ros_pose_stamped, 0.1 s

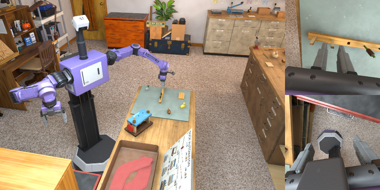R 418 -481 333, 0 0 -100, -57 -82 0, 94. L 422 550 94, 0 0 -100, 47 -88 0, 25. Base. Camera 1397 -844 1130, -55 62 -56, 75 66 -1
right_pose: {position: {x: 0.4177, y: -0.4813, z: 0.3330}, orientation: {x: -0.955, y: 0.298, z: 0.000, w: 0.002}}
right_gripper: {position: 0.0940}
left_pose: {position: {x: 0.4221, y: 0.5498, z: 0.0938}, orientation: {x: -0.970, y: -0.244, z: 0.000, w: 0.000}}
left_gripper: {position: 0.0249}
base: {forward: 0.0000, left: 0.0000, turn_left: 0.000}

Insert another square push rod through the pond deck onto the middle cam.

right_pose: {position: {x: 0.4181, y: -0.4814, z: 0.3330}, orientation: {x: -0.955, y: 0.298, z: 0.000, w: 0.001}}
left_pose: {position: {x: 0.4222, y: 0.5498, z: 0.0717}, orientation: {x: -0.971, y: -0.241, z: 0.000, w: 0.000}}
